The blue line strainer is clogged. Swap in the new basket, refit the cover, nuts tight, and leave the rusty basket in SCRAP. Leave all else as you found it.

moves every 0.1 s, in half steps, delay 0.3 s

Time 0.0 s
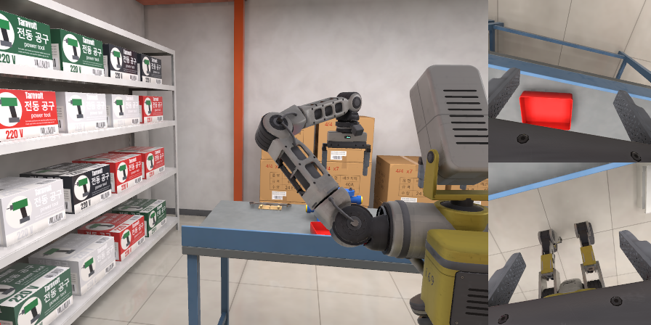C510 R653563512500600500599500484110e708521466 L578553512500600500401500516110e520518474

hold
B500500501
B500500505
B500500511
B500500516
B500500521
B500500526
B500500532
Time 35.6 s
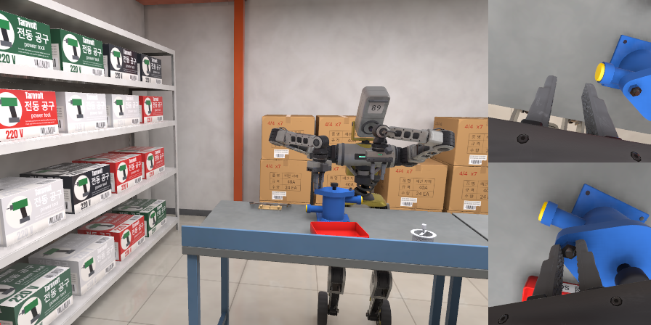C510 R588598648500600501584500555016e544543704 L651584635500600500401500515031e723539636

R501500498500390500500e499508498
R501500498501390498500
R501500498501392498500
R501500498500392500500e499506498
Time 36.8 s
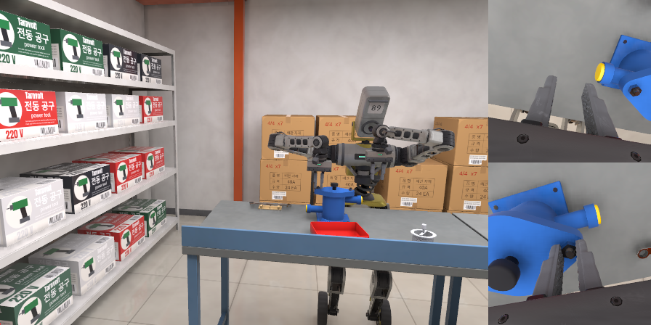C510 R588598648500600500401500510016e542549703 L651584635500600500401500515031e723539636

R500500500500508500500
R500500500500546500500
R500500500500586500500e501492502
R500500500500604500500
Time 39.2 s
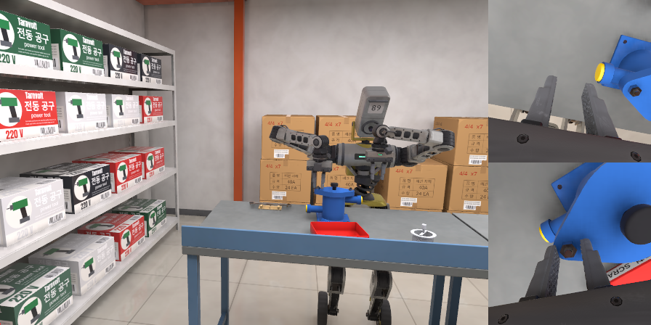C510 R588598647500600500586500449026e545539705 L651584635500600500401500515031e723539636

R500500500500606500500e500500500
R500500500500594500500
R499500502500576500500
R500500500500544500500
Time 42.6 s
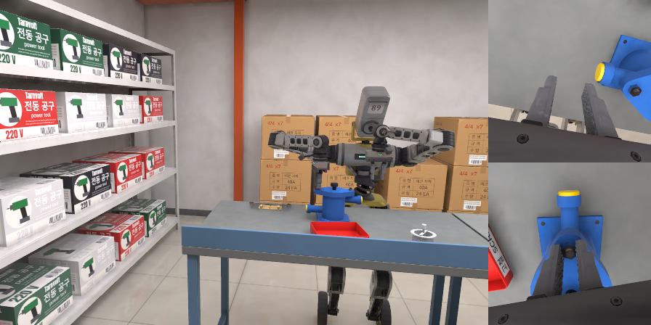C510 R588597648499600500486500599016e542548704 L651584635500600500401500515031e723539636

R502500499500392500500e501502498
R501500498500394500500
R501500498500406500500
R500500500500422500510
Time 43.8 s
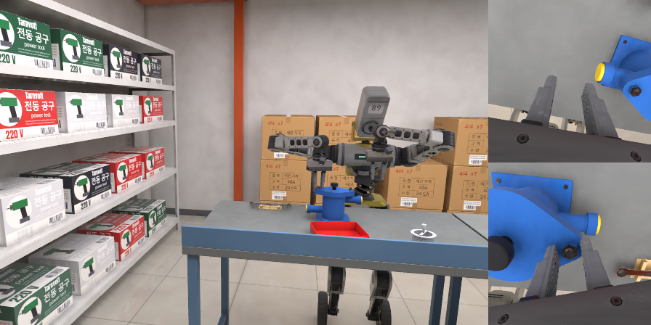C510 R588597648500600500401500486026e542551703 L651584635500600500401500515031e723539636

R500500500500608500500
R500500500500608500500
R500500500500608500500e501492502
R500500500498608499500
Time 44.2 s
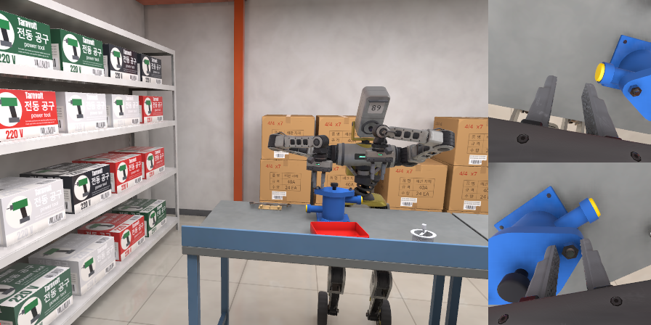C510 R588597648500600500417500555026e542549703 L651584635500600500401500515031e723539636

R500500500498606499500e503488505
R500500500500606500500
R501498498500608500500
R500500500500608500500
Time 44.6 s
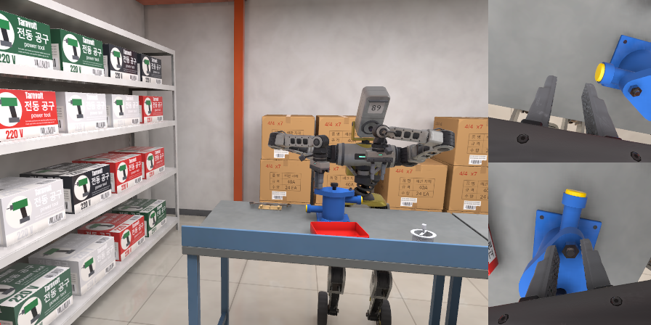C510 R588597647500600500484500599026e542548703 L651584635500600500401500515031e723539636

R500500500500608500500e503488503
R500500500500608500500
R500500500500608500500
R500500500500606500500e503488503
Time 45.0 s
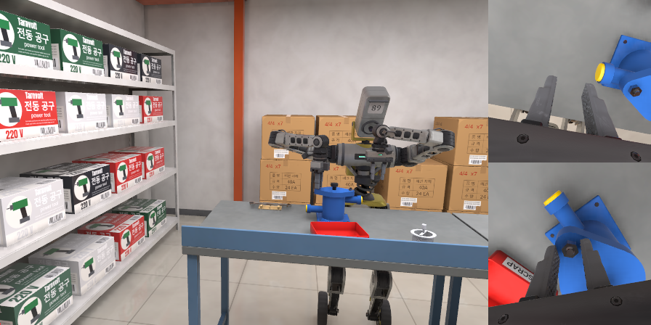C510 R588597647500600500562500579026e543546704 L651584635500600500401500515031e723539636

R500500500500606500500
R500500500499608502500
R500500500499608502500
R500500500498608499500e506486502
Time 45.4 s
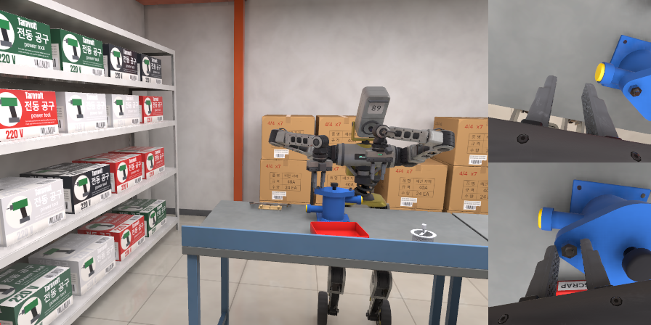C510 R588597647500600500600500508026e544544704 L651584635500600500401500515031e723539636

R500500500500608500500
R500500500500606500500
R500500500500606500500
R500500500500606500500e505484504
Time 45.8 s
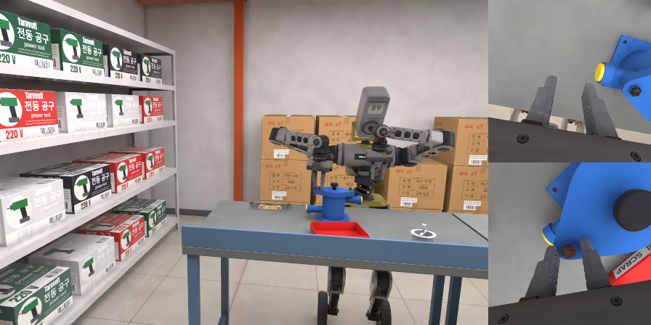C510 R588597647500600500574500432026e544541705 L651584635500600500401500515031e723539636

R500500500500596500500
R500500500500578500500
R500500500500544500500
R500500500500514500500
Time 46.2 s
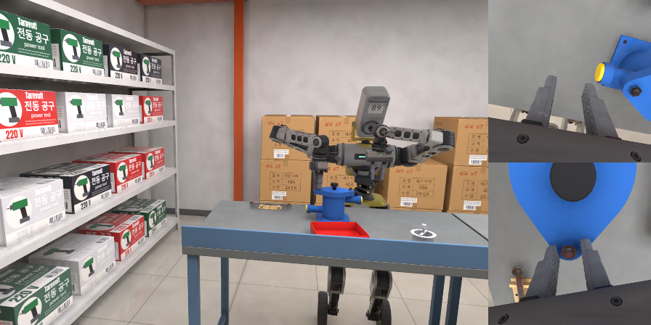C510 R588597647500600500501500400026e545539706 L651584635500600500401500515031e723539636

hold
R500500500500500500474
hold
hold
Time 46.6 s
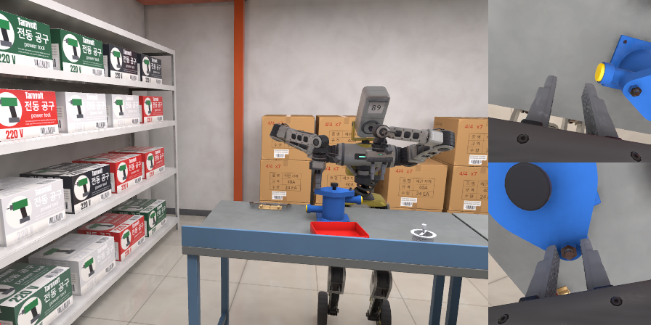C510 R588597647500600500465500406026e546537706 L651584635500600500401500515031e723539636

hold
hold
hold
R498500499500454500500
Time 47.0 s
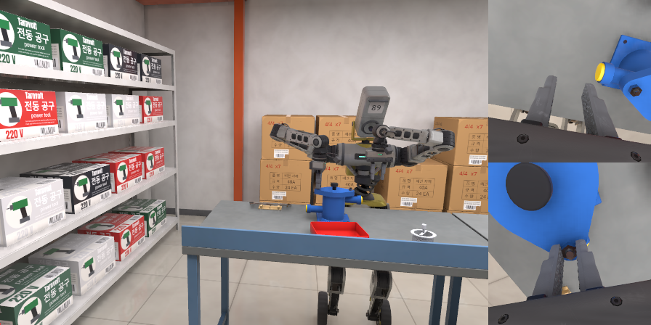C510 R588597648500600500465500407016e546537706 L651584635500600500401500515031e723539636

R498500499500408500500e498506499
R499500498500394500500
R499500498500392500500
R499500498498392499500
R499500498498392499500
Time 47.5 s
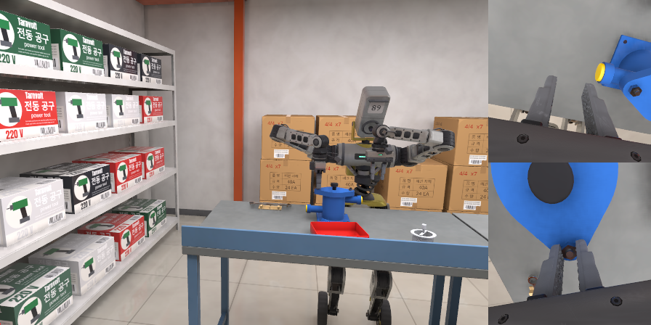C510 R588597648500600500498500400016e545538706 L652584635500600500401500515031e723539636

R499500498498390499500e498508499
R499500498500390500500
R499500498500392500500
R501500496498392499500
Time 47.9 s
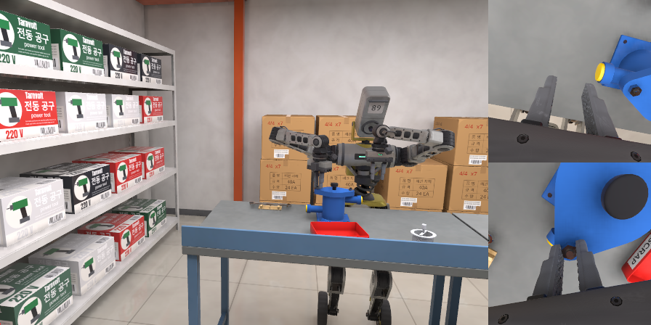C510 R588597648500600501564500423016e544542705 L651584635500600500401500515031e723539636

R501500496498392499500e496508499
R501500496498392499500
R501500496498392499500
R501500496501392498500e498506499
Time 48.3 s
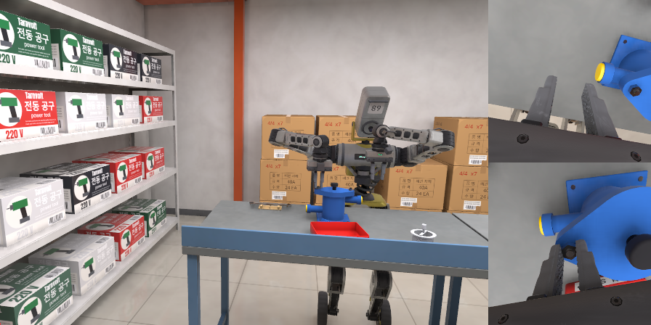C510 R588597648500600501600500506016e544544704 L651584635500600500401500515031e723539636

R501500496501390498500
R501500496498390499500 L501500498
R503500497498392499500
R502500499500392500500e499506498
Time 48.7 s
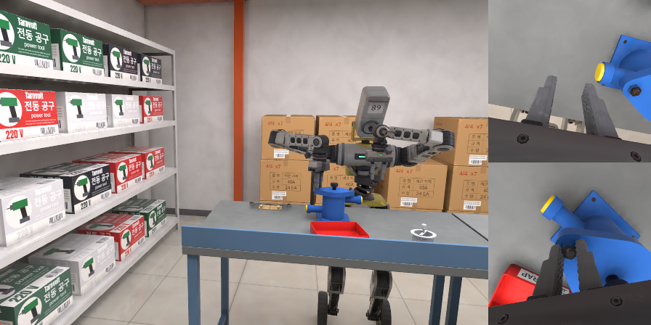C510 R588597648500600500564500577016e543546704 L651584635500600500401500515031e723539636

R502500499501392498500
R502500499501392498500
R502500499500392500500e499508498
R502500499500390500500
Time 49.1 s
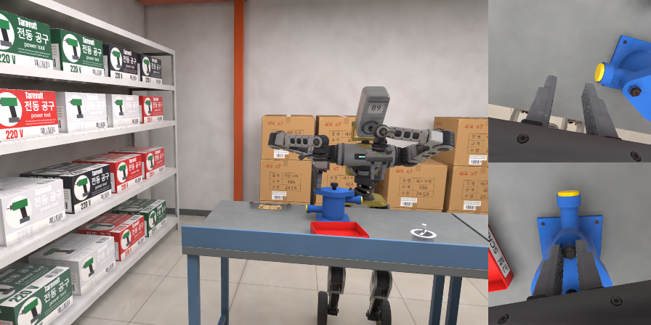C510 R588597648499600500487500599016e542548704 L651584635500600500401500515031e723539636

R502500499501390498500e501502498
R502500499501394498500
R502500501500406500500
R500500500500422500510
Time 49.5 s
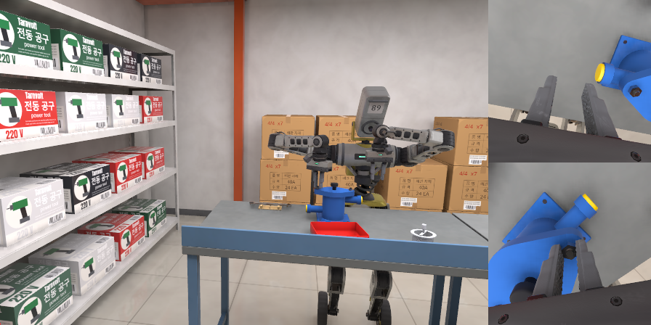C510 R588597648500600500418500557016e542550703 L651584635500600500401500515031e723539636

R500500500500454500500
hold
hold
R500500500500508500500
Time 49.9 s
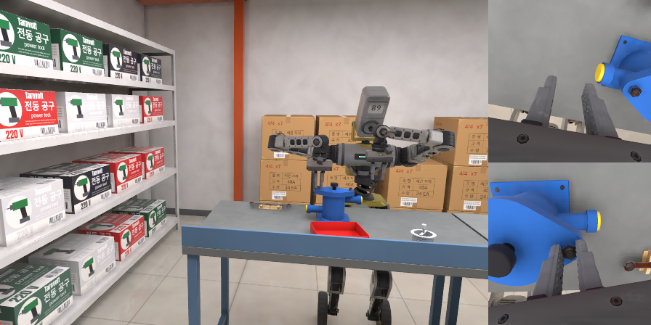C510 R588597648500600500401500490026e542551703 L651584635500600500401500515031e723539636

R500500500500546500500
R500500500500586500500e501490502
R502500501500604500500
R500500500500608500500
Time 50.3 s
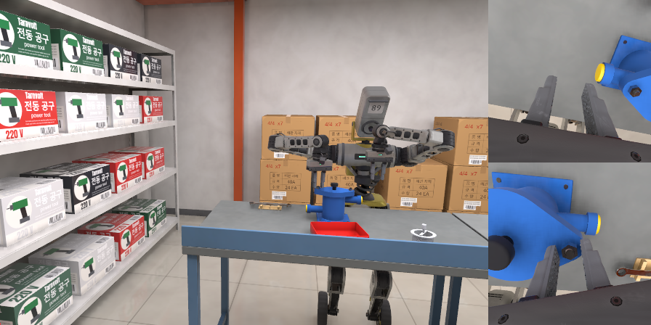C510 R588597648500600500401500486026e542551703 L651584635500600500401500515031e723539636

R500500500500608500500e501492502
R500500500500608500500
R500500500500608500500
R500500500500608500500e503486503
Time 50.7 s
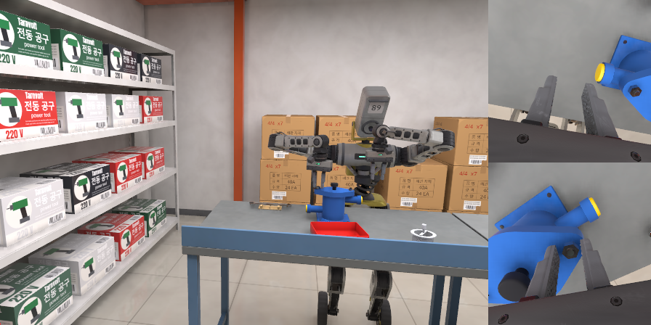C510 R588597648500600500417500555026e542550703 L651584635500600500401500515031e723539636

R500500500498608499500
R500500500500606500500
R500500500500606500500
R500500500500608500500e503488503
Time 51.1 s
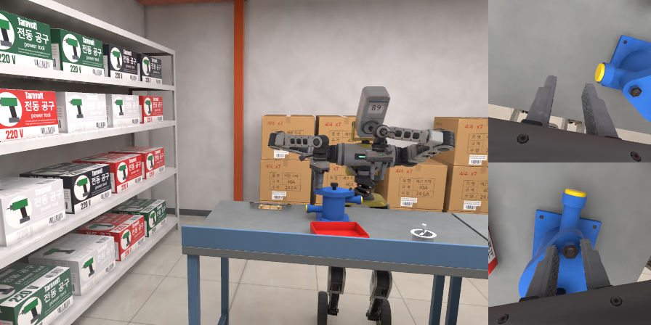C510 R588597648500600500484500599026e543548703 L651584635500600500401500515031e723539636

R500500500500608500500
R500498500500608500500
R500500500500608500500
R500500500500606500500e503488503
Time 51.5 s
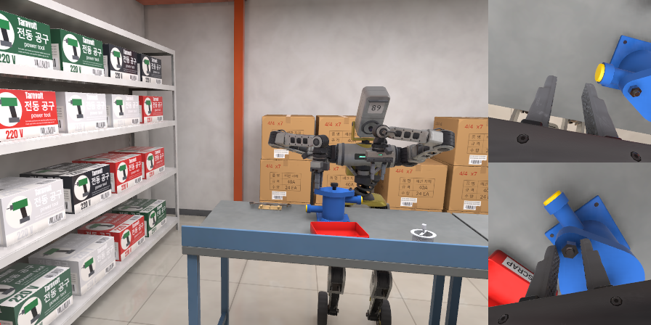C510 R588597648500600500562500579026e543546704 L651584635500600500401500515031e723539636

R500500500500606500500
R500500500499608502500
R500500500500608500500e506486502
R500500500500608500500
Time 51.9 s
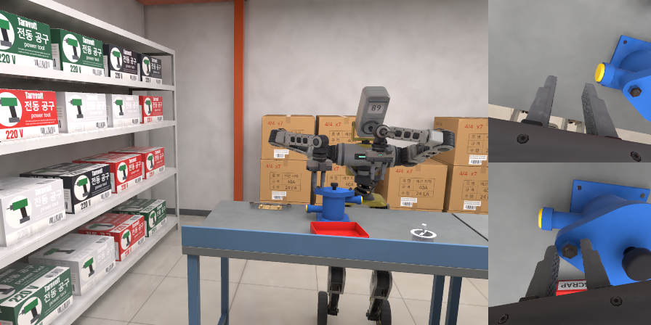C510 R588597648500600500600500508026e543544705 L651584635500600500401500515031e723539636

R500500500500608500500
R500500500500608500500
R500500500500606500500e506484502
R500500500500604500500
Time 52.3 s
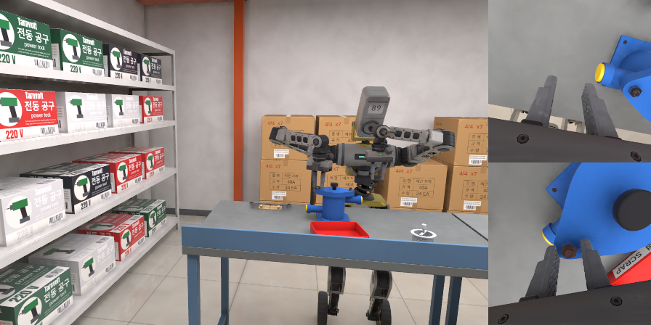C510 R588597648500600500574500432026e544541705 L651584635500600500401500515031e723539636

R500500500500594500500
R500500500500578500500
R500500500500546500500
hold
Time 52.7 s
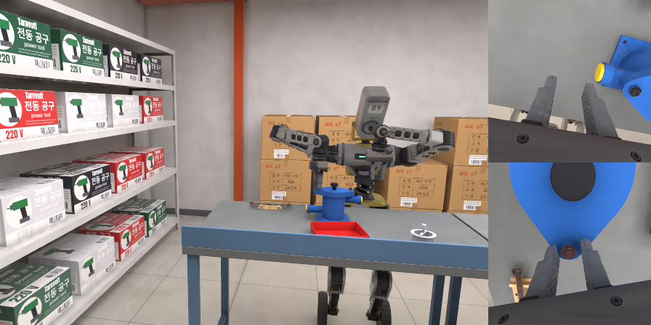C510 R588597648500600500501500400026e545538706 L651584635500600500401500515031e723539636

R500500500
R500500500500500500474
hold
hold
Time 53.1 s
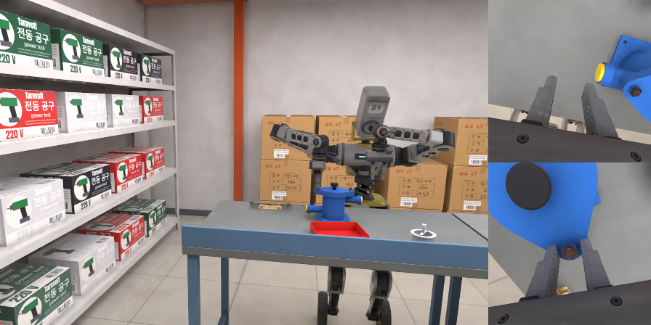C510 R588597648500600500465500406026e545538706 L651584635500600500401500515031e723539636

hold
hold
hold
R501500498500454500500e500500500
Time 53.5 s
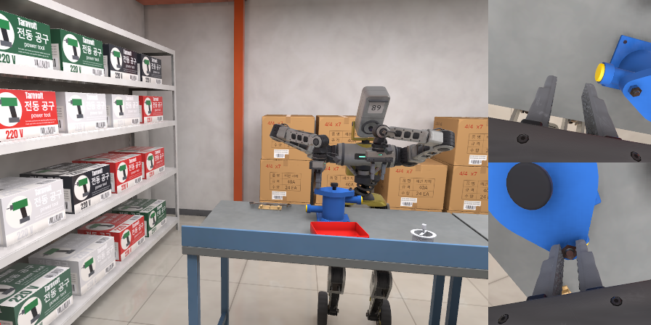C510 R588597648500600500465500406016e545538706 L651584635500600500401500515031e723539636

R501500498500408500500
R501500498500394500500
R501500498500392500500
R501500498500392500500e496508499
R501500498500392500500
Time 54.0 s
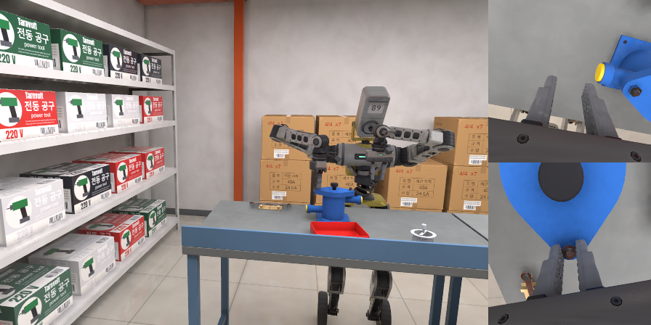C510 R588597648500600500508500400016e545538706 L651584635500600500401500515031e723539636

R501500498500390500500
R501500498500390500500
R501500498500392500500e498506499
R501500498500392500500
